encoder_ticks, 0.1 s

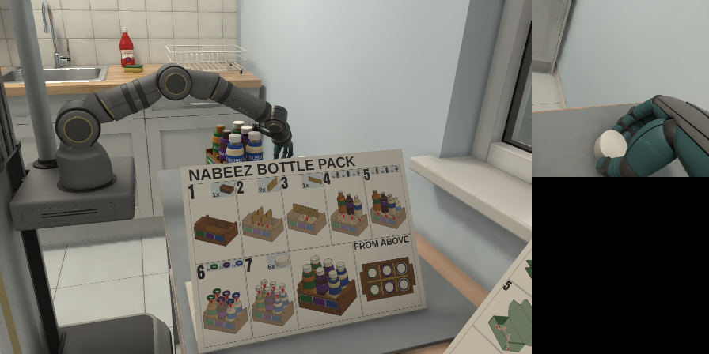R joints -5 61 -3 58 47 44 -60, 643 140 25, -13 16 -98, 78 62 0, 28, tips 13 17 104, 18 58 105, 4 57 105. Torso joints 486. Base. Camera 240 -1138 540, 25 89 -39, 97 -26 2
1988,2740,2013,2707,2586,2553,1365,28,13,17,104,18,58,105,4,57,105,486,0,0,2048

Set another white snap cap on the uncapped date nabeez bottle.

1989,2694,2012,2733,2580,2571,1371,13,14,37,99,18,47,103,4,51,103,486,0,0,2048
